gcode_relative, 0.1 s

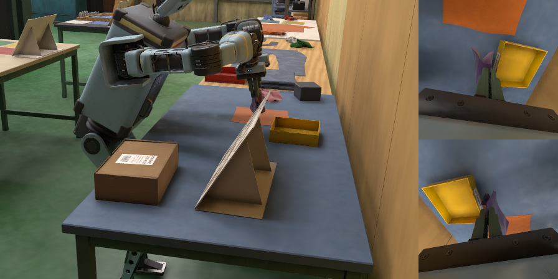R 508 -62 177, 20 11 -97, -98 6 -20, 5. L 513 31 192, 20 -1 -98, 98 -7 20, 2. Base. Camera 646 -1947 662, -15 93 -34, 98 18 3

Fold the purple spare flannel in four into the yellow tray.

T1 G91 G1 X13.3 Y-0.1 Z0.5 A-0.4 B-2.3 C-0.1 S6.6
T2 G91 G1 X13.3 Y0.0 Z0.6 A-0.2 B-2.1 C0.2 S4.1
